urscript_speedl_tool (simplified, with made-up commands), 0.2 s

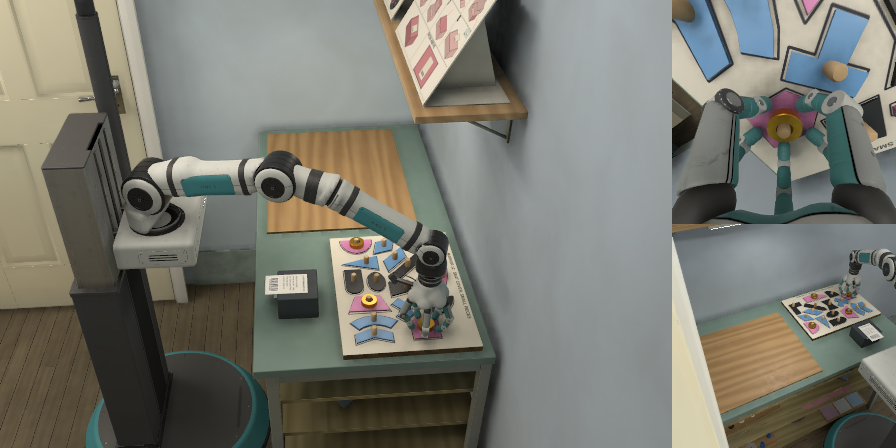R 225 1315 1314, 0 100 0, 99 0 16, 57, tips 0 -36 147, 35 -11 146, 22 31 146, -21 29 147, -36 -12 146. Base. Camera 1353, 0 60 80, 100 1 0

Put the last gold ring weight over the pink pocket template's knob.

speedl(in_tool([0.000, 0.001, -0.041, 0.00, 0.00, 0.00]), a=5)
rq_move(154)
set_thumb([0.000, 0.000, 0.000])
set_index([0.005, -0.004, -0.001])
set_middle([-0.005, -0.002, 0.004])
set_ring([0.000, 0.000, 0.000])
set_little([0.003, -0.001, 0.004])
set_base([0.000, 0.000, 0.00])
